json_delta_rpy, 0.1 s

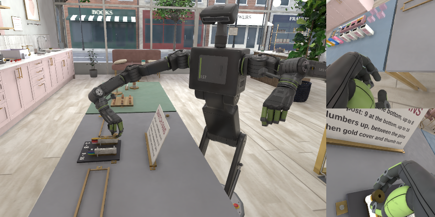R 516 -319 65, 0 0 -100, -8 100 0, 21, tips 15 29 125, 24 64 125, 6 67 125, -10 40 66, -22 39 60. L 430 371 266, 1 0 -100, -98 19 -1, 8, tips 17 -30 107, 18 -64 108, 7 -43 74, -10 -40 66, -22 -39 60. Base. Camera 1218 490 561, -77 -56 -32, -59 81 2

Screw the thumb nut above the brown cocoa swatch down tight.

{"right": {"position": {"x": -0.4, "y": -0.4, "z": 0.2}, "rotation": {"roll": 0.2, "pitch": -0.5, "yaw": -10.7}, "grip": 0.02, "thumb": {"thumb_x": 1.1, "thumb_y": 11.6, "thumb_z": -5.1}, "index": {"index_x": -0.9, "index_y": -5.3, "index_z": -2.2}, "middle": {"middle_x": -1.0, "middle_y": -5.1, "middle_z": -1.9}, "ring": {"ring_x": 0.0, "ring_y": 0.0, "ring_z": -1.0}}, "left": {"position": {"x": -0.6, "y": -0.2, "z": 0.3}}}
